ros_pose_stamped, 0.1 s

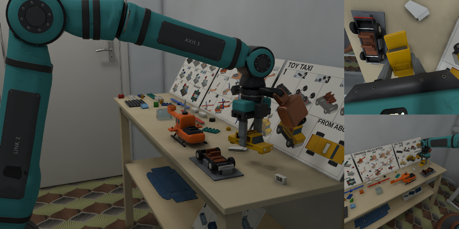R 718 -91 874, -2 -1 -100, 97 23 -3, 45. Camera 162 -875 1202, 36 90 -26, 92 -38 -2
pose: {position: {x: 0.7178, y: -0.0913, z: 0.8744}, orientation: {x: -0.619, y: -0.785, z: 0.011, w: 0.007}}
gripper: {position: 0.0455}

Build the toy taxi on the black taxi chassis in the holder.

pose: {position: {x: 0.6516, y: -0.0712, z: 0.8896}, orientation: {x: -0.690, y: -0.722, z: 0.043, w: 0.023}}
gripper: {position: 0.0363}
